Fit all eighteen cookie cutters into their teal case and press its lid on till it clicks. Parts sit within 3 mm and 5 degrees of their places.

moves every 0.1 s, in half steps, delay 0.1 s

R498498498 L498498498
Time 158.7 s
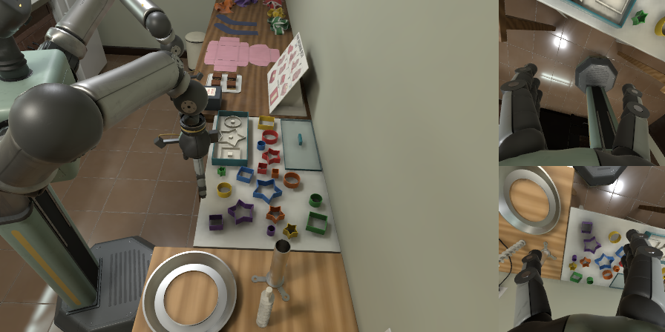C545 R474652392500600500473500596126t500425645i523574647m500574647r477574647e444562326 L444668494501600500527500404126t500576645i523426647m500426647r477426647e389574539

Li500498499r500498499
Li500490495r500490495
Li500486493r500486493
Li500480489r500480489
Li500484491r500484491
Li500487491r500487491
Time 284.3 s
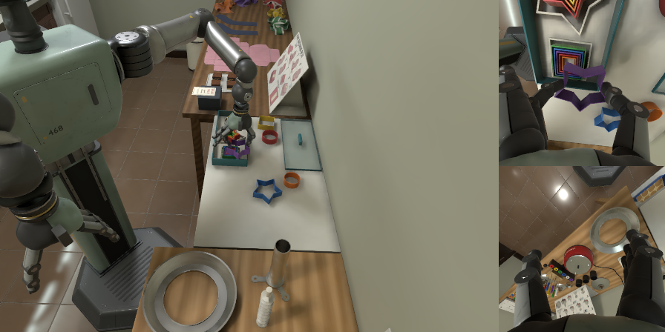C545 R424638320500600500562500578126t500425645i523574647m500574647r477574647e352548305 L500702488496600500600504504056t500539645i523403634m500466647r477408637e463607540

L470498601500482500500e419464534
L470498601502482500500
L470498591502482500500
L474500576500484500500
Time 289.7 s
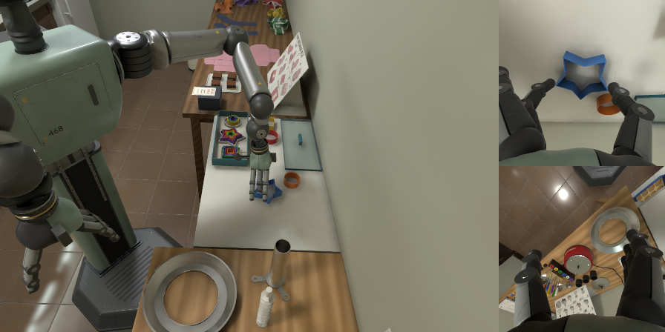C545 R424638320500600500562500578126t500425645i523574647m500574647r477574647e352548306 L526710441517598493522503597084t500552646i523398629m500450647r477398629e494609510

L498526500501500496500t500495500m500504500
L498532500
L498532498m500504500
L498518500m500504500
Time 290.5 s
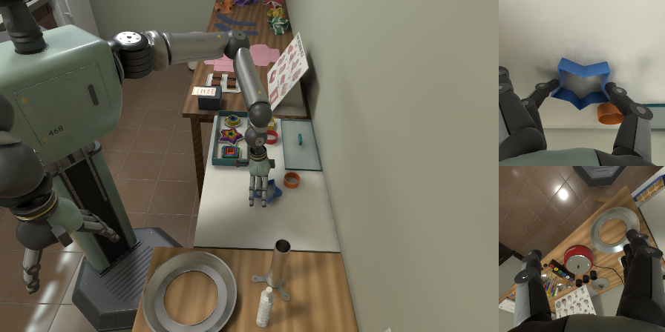C545 R424638320500600500562500578126t500425645i523574647m500574647r477574647e352548306 L526718441519598493522502597072t500547646i523398629m500457647r477398629e494612508

Lm500505500
Lt500497500m500505500
L498492500t500496500m500505500
L498468500t500500499m500502499
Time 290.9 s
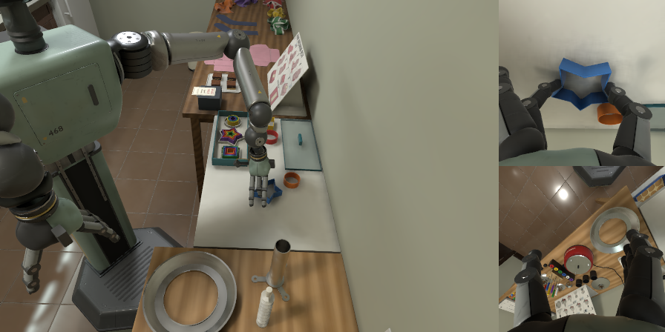C545 R424638320500600500562500578126t500425645i523574647m500574647r477574647e352548306 L526718441519598494522502597066t500545646i523398629m500461647r477398629e494612508

L496442501t500498499i500503503m500504499r500504503
L493428507500498500500i500504504m500505499r500506505
L486428521500496500500t500497500i500506505r500506505
L471452552500496500500r500505504
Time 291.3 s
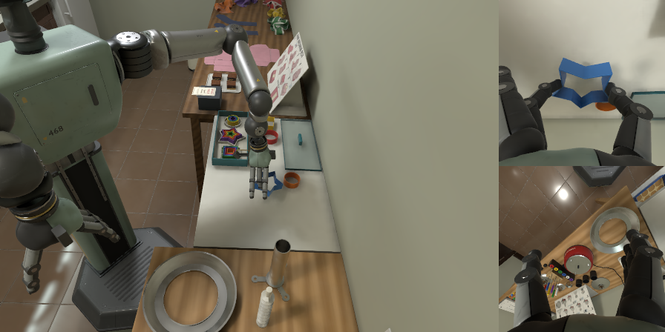C545 R424638320500600500562500578126t500425645i523574647m500574647r477574647e352548306 L526706442519598493521503598065t500545645i523400631m500462646r477402632e493609512

L456484581500494500500i500502502r500504503
L449498597500494500500t500497500i500503502
L449498597500494500500
L449498595500494500500
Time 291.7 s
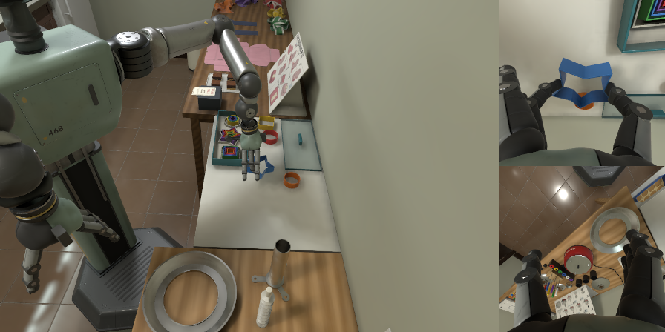C545 R424638321500600500562500578126t500425645i523574647m500574647r477574647e352548306 L517702460519598494517503598065t500545645i523404635m500462646r477406636e480607527

L449500595500494500500e401500568
L450500593500492500500e396506562
L449498595500492500500e390498553
L449498595500494500500e387492546
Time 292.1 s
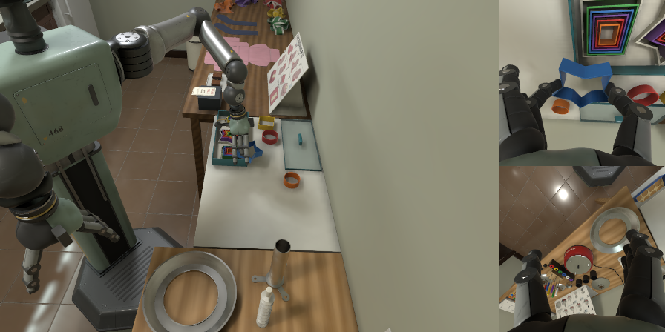C545 R424638320500600500562500578126t500425645i523574647m500574647r477574647e352548306 L506702481520598495512503599065t500545645i523406636m500462646r477406636e458607542

L449500597500494500500
L451498595500494500500
L452498592500494500500e389486515
L457498583500494500500e404494508
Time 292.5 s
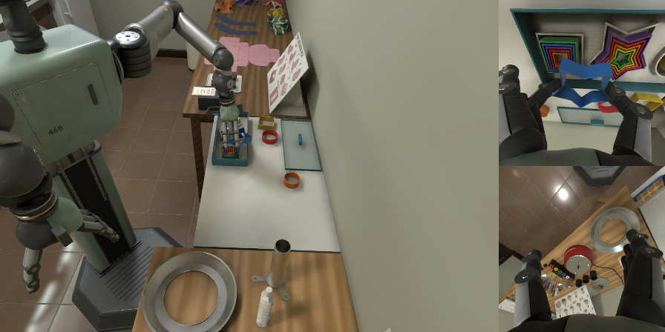C545 R424638320500600500562500578126t500425645i523574647m500574647r477574647e352548306 L495702503520598496508503600065t500545645i523406636m500462646r477406636e433604551

L464500570500494498500
L471510552502494500500i500501501r500501501
L482518532502492500500
L491512516
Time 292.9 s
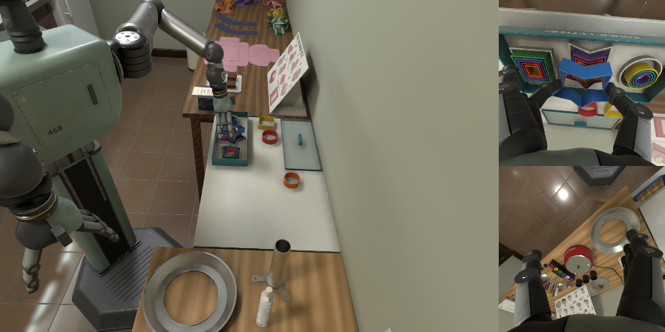C545 R423638320500600500562500578126t500425645i523574647m500574647r477574647e352548306 L488704517520598497503503600065t500545645i523406636m500462646r477406636e415602552

hold
hold
L498498498
L498498498500500498500
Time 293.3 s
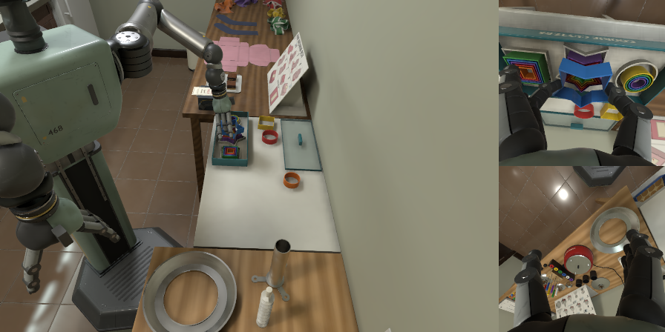C545 R424638320500600500562500578126t500425645i523574647m500574647r477574647e352548306 L487705518520598497501502600065t500545645i523407637m500462646r477407637e414603552

L495498497500500492500
L493498495501498486500e469496498
L493502497502498487500e479490498
L496506499e502484500
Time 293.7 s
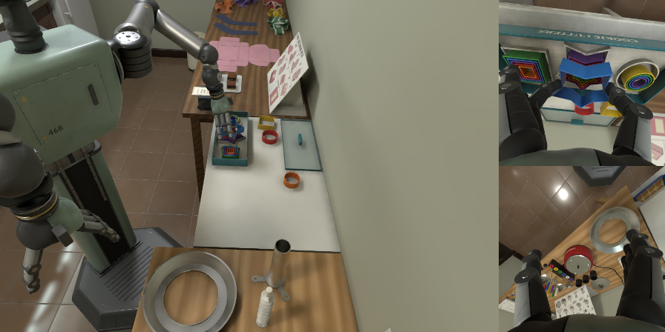C545 R424638320500600500562500578126t500425645i523574647m500574647r477574647e352548306 L487705518526596498501502600065t500545645i523407637m500462646r477407637e410602551

L498516498e516480501
L498528500e525484501
L500526500e523494502
L498520500
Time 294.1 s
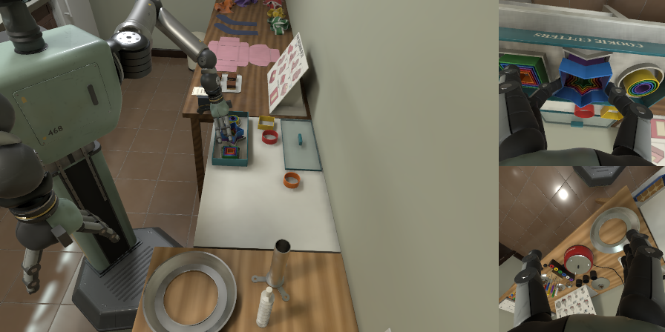C545 R424638320500600500562500578126t500425645i523574647m500574647r477574647e352548306 L487710518527596498501501600065t500545645i523407637m500462646r477407637e413599551

L498516500
L496514501
L496512499
L498512498
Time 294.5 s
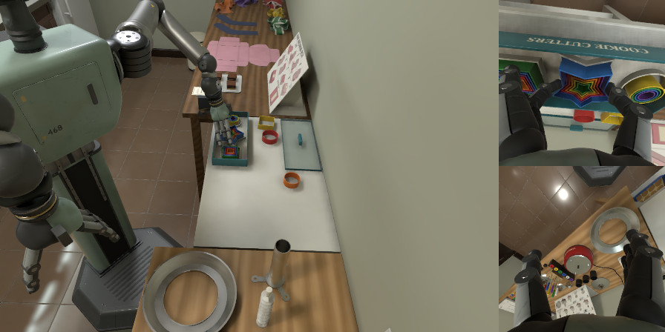C545 R423638320500600500562500578126t500425645i523574647m500574647r477574647e352548305 L487714518527596498501501600065t500545645i523407637m500462646r477407637e415600552

hold
hold
hold
hold
L496500501500500498500t500498500m500502500
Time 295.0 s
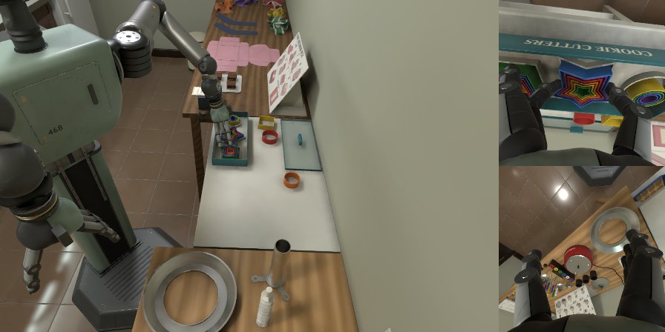C545 R424638320500600500562500578126t500425645i523574647m500574647r477574647e352548305 L487715518527596498501501600065t500545645i523407637m500462646r477407637e416601552

L496502503t500499500m500501500e502494500
L496502503500500498500t500501500m500499500e502492500
Lm500499500e502494500
Lt500502500m500499500
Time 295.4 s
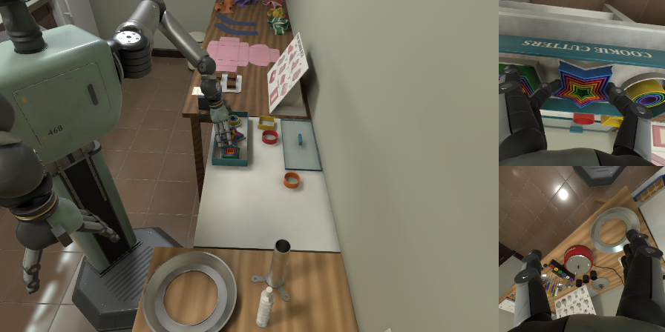C545 R424638320500600500562500578126t500425645i523574647m500574647r477574647e352548306 L487716518529596498501502600066t500545645i523407637m500462647r477407637e416600552

Lt500502500m500498500
L498496500t500505500i500499500m500495500r500499500
L498492500t500508500i500495496m500489500r500495496e504486499
L498470500t500511500i500493494m500487500r500493495e500472498
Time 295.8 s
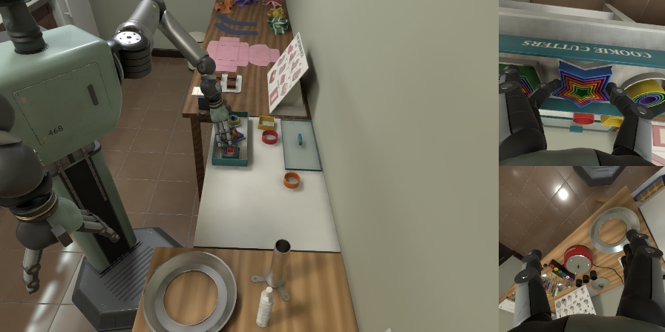C545 R424638320500600500562500578126t500425645i523574647m500574647r477574647e352548306 L487715518529596498501502600072t500548645i523406637m500458647r477406636e416600552

L500450502t500508500i500493494r500493494e487468496
L510454508499502504500t500504500i500494495m500494500
L524474518500504510500r500497497
L549488535500506512500t500499500r500498498
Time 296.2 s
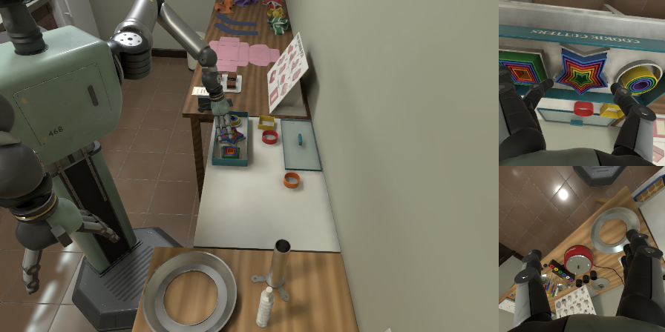C545 R423638320500600500562500578126t500425645i523574647m500574647r477574647e352549306 L488707519527596497502502600092t500556645i523399630m500447647r477399631e416594551

L570498548500506510500
L577500553500504510500r500499499e573510497
L575498553502504510500e572514495
L573498551502504510500e575514490
